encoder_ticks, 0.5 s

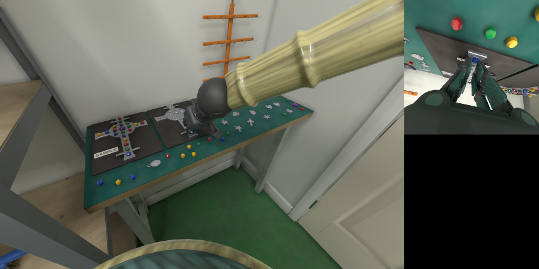R joints 142 5 68 123 85 28 -108, 481 307 42, 33 57 -75, -86 50 0, 11. Torso joints 261. Camera 122 42 369, 66 39 -64, 51 -86 0
3668,2109,2824,3448,3010,2370,819,11,261

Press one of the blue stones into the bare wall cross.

3672,2112,2827,3448,3028,2371,805,0,260
